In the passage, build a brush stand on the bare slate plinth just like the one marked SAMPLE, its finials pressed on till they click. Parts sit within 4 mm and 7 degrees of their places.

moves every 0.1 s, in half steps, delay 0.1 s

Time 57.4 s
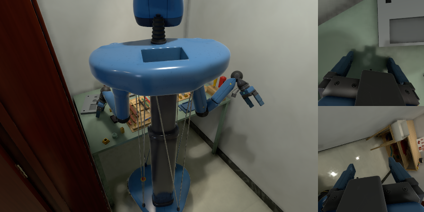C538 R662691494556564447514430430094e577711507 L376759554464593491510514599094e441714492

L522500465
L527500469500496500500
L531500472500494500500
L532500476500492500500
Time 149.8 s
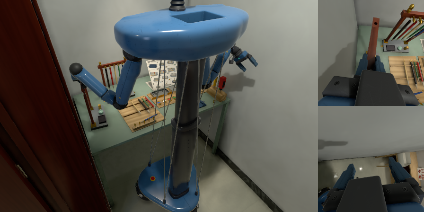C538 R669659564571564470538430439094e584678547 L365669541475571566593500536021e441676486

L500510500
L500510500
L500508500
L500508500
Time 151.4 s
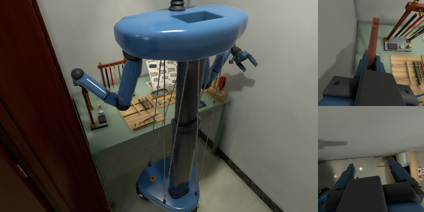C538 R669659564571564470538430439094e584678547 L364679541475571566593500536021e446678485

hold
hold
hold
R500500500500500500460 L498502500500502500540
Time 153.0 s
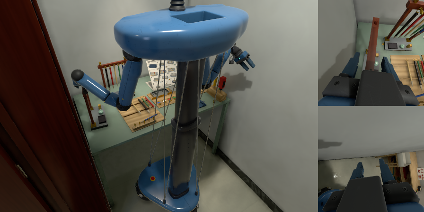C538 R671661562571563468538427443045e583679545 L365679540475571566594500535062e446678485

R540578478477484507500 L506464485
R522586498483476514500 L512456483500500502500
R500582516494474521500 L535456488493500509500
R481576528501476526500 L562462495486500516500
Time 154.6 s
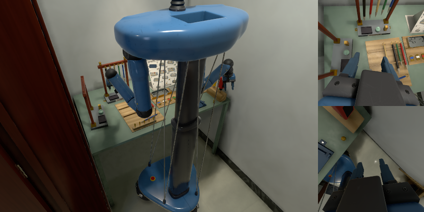C538 R641716578518598502598482492045e568682533 L422694553488577563597496524062e483680467

R436558523507478527500 L540536502509490487500
R441564533511476525500 L512512501
R455570545516478518500
R468574558522482514500
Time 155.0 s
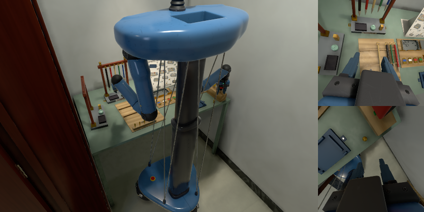C538 R628730585499599511600500509045e565682532 L428698554489575565595489528062e488679461

R487578564525488507500
R503574560522494500500
R506554538514498498500
R504530514
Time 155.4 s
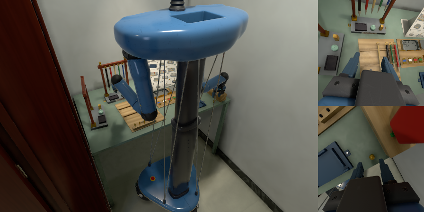C538 R627746597495597525599501515045e567682533 L428698554489575565595489528062e488679462

R500512502
hold
hold
hold
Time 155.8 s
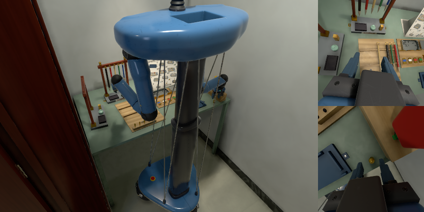C538 R627747597495597525599501515045e567682533 L427699554489575565595489528062e488679462

R502516504
R503534506
R501542506
R501540506500502498500
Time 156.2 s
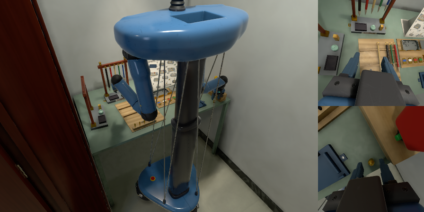C538 R627752598495597525599501515045e568682534 L427698554489575565595489528062e488679462

R501534506
R498526504
R498514502
hold
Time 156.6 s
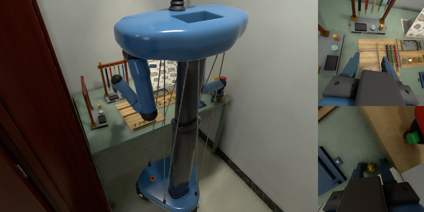C538 R627760599496597525599500514045e570682535 L427698554489575565595489528062e488679462

hold
R500500498500500500460
R500500498500500500460
R500500500500500500460
R500498500500500500460
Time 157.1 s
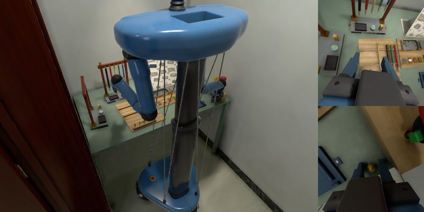C538 R627760599497597525599500514027e570682535 L427698554489575565595489528062e488679462

hold
R500500500
R500498500
R500492500
R500482500
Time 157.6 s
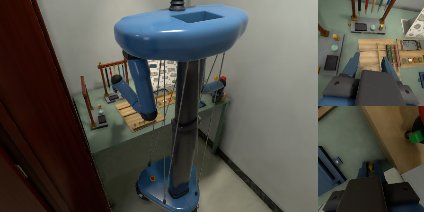C538 R627759599497597525599500514020e570682535 L427698554489575565595489528062e488679462

R500468500
R496454500500498500500
R477440507494490499500
R455430515490480497500
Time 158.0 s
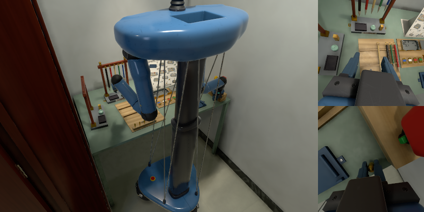C538 R626751599497597525599499516020e568682534 L428698554489575565595489528062e488679462

R443440530492472499500
R435456547496468502500
R436474557497468506500
R438490559495468509500
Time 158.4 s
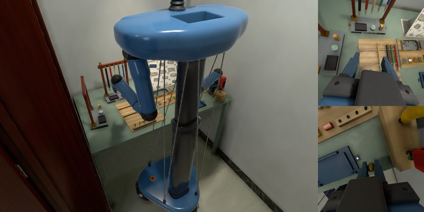C538 R613739607493598518593500536019e568682535 L427699554489575565595489528062e488679462

R434500560491474511500
R430502556489482513500
R454500535493490509500
R483500512
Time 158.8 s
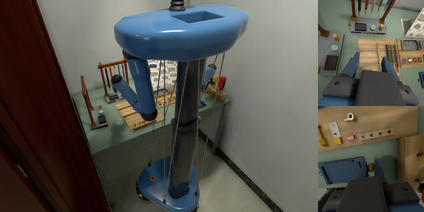C538 R599739620483598510585510551019e572681544 L428698554489575565595489528062e488679462

hold
hold
hold
hold
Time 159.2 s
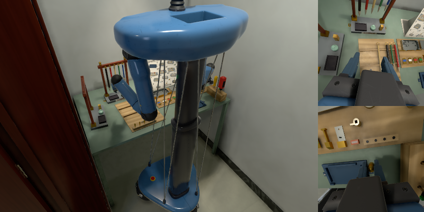C538 R598739620482598509585511552019e572681544 L427698554489575565595489528062e488679462

B500500503
B500500510
B500500521
B500500533
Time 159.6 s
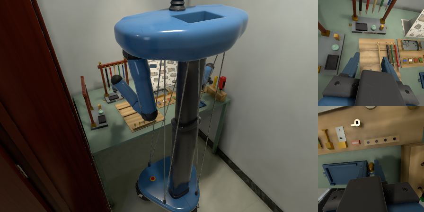C538 R596739622482598509584511554019e570681545 L426698552488575565595489530062e488679460

B500500544
B500499553
B500499561
B500500567
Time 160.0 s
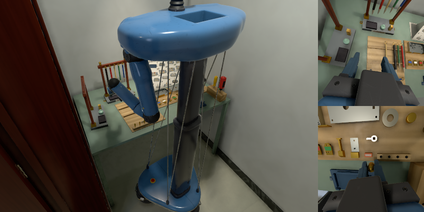C538 R575739630481598506575511565019e560681551 L418699536479575563590489543062e493679455

B499500572
L500500498502500500500 B499500575
B500500576
B500500575
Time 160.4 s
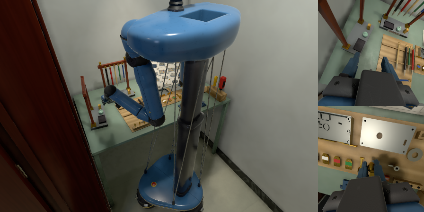C538 R543739637480598502559511580019e545681557 L410699510465575557578489562062e502679447

B500499573
B500499570
B500500563
B499500556
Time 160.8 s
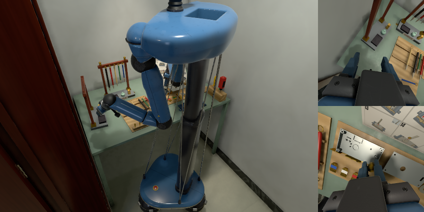C538 R509739637480598497540511591019e530681559 L408699484454575548562489578062e511679443

B499500547
B500500538
B500500527
B500500515
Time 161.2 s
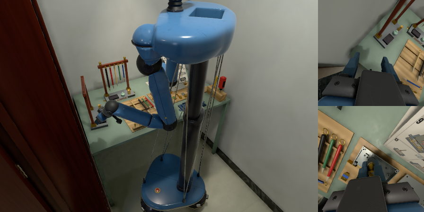C538 R490739632481598495527511596019e521681559 L410698467448575541551489585062e517679441

hold
hold
hold
hold
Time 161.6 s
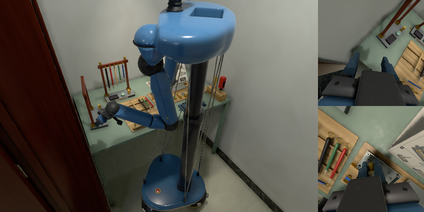C538 R487739632481598494525511596019e521681559 L410699466447575540550489586062e517679441

R463482474501496512500
R424462450503492524500
R414450445503488526500
R414444449503484524500
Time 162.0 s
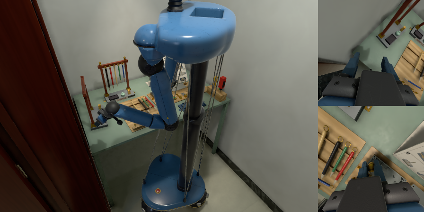C538 R477734625470595495520512597020e522681553 L410698466447575540550489586062e517679441

R414440453502482520500
R417436459502480518500
R417436461502478516500
R417436461502476514500
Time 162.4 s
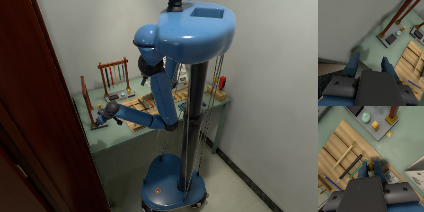C538 R461723616460591493507511599019e521682551 L410699466447575540550489586062e517679441

R417436461501476512500
R417436461503476510500
R417436463503476508500
R417438461503478506500
